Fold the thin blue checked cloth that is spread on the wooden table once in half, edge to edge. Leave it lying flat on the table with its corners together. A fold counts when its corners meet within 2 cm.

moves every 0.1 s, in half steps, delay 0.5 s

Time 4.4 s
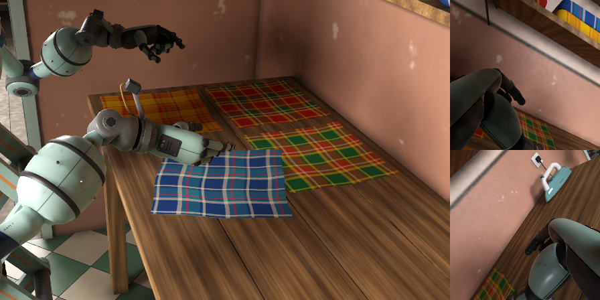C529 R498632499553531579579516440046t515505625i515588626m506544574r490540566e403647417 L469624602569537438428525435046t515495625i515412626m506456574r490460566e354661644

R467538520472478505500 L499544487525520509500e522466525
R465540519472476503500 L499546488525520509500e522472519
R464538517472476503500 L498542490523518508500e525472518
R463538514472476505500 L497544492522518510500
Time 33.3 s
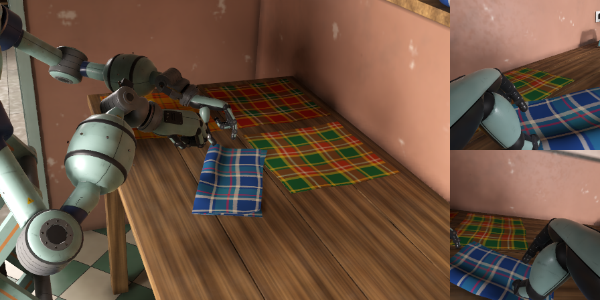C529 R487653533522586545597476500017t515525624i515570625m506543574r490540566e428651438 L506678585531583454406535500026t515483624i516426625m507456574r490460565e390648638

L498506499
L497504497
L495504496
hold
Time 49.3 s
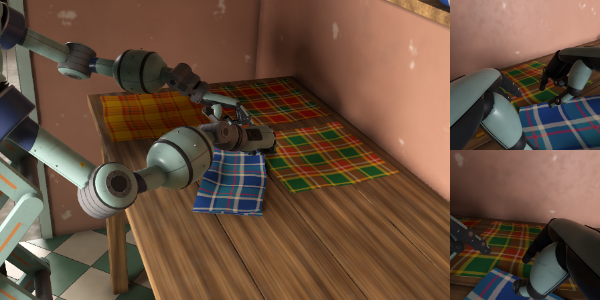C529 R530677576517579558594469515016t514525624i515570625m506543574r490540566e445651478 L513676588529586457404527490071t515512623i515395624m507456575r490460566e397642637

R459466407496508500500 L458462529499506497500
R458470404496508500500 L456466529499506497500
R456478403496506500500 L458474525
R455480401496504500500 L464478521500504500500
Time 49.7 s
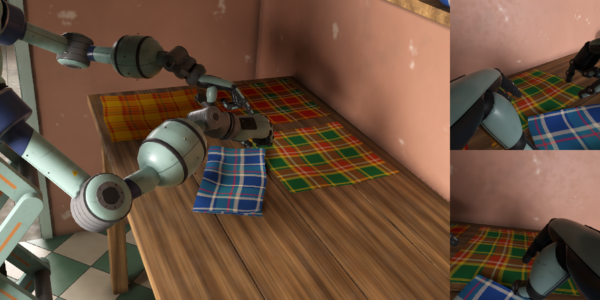C529 R525664560521581554595469509017t515524624i515570625m506543574r490540566e443650461 L509663594528585456404529495071t515512623i515395624m507456575r490460566e392636647

R455484401497504501500 L471484515500504500500
R454486402497506501500e464460420 L478488510
R455490405497506501500e461452421 L484494506
R457492410497504501500 L489494504
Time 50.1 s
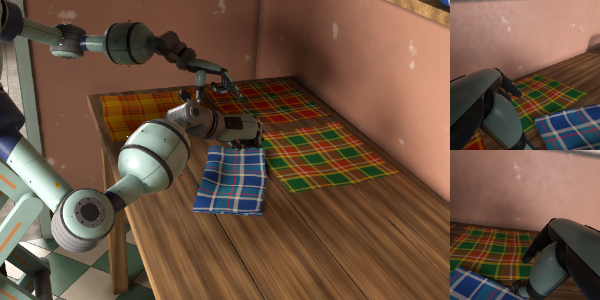C529 R518658543525583551595469505017t515524624i515570625m506543574r490540566e439648448 L502657600528585455405530498071t515512623i515395624m507456575r490460566e387634653

R465494423497504501500
R472496441 L496498500
R483498466
hold
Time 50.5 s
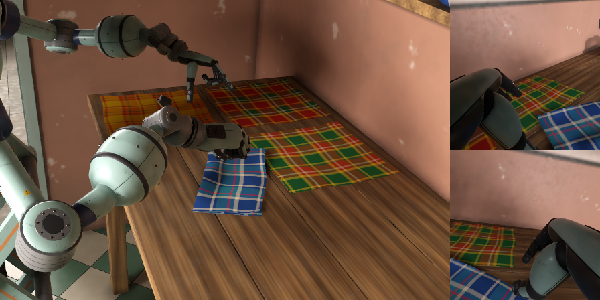C529 R508654520527584547595469501017t515524624i515570625m506543574r490540566e427637423 L496653604527585455405531500071t515512623i515395624m507456575r490460566e381632657

hold
hold
hold
hold
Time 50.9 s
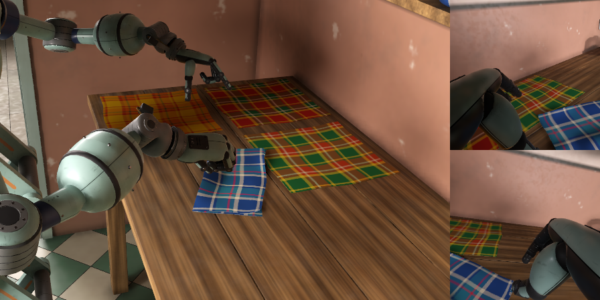C529 R501653506527585546595469500017t515524624i515570625m506543574r490540566e419626411 L495653605527585455405531500071t515512623i515395624m507456575r490460566e380631658

R495500496 L495496496
hold
hold
hold
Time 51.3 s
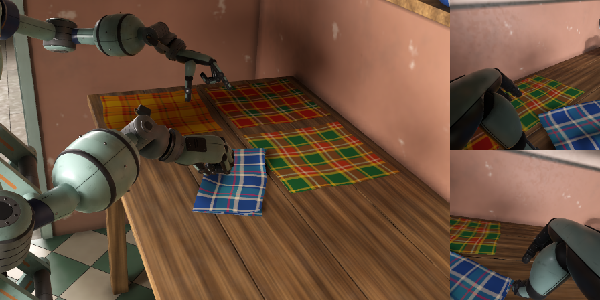C529 R501653505527585546595469500017t515524624i515570625m506543574r490540566e419626411 L495653605527585455405531500071t515512623i515395624m507456575r490460566e380631658

hold
hold
hold
hold
hold
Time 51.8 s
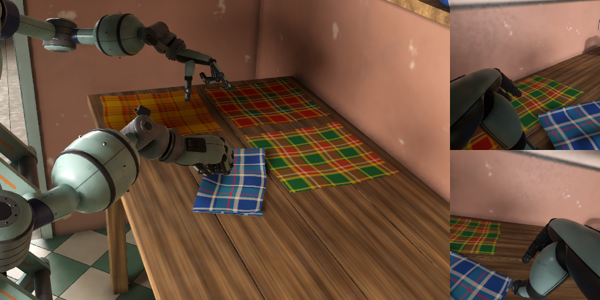C529 R501653505527585546595469500017t515524624i515570625m506543574r490540566e419626411 L495653605527585455405531500071t515512623i515395624m507456575r490460566e380631658

hold
hold
hold
hold
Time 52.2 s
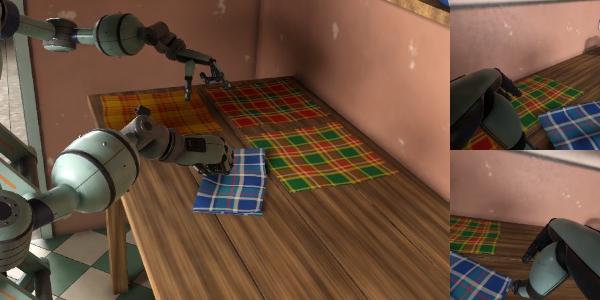C529 R501653505527585545595469500017t515524624i515570625m506543574r490540566e419626411 L495653605527585455405531500071t515512623i515395624m507456575r490460566e380631658

hold
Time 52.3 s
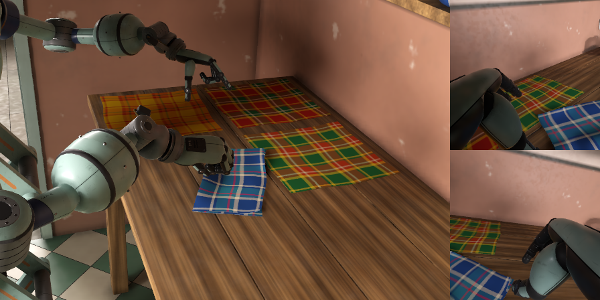C529 R501653505527585545595469500017t515524624i515570625m506543574r490540566e419626411 L495653605527585455405531500071t515512623i515395624m507456575r490460566e380631658

hold
hold
hold
hold
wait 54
done
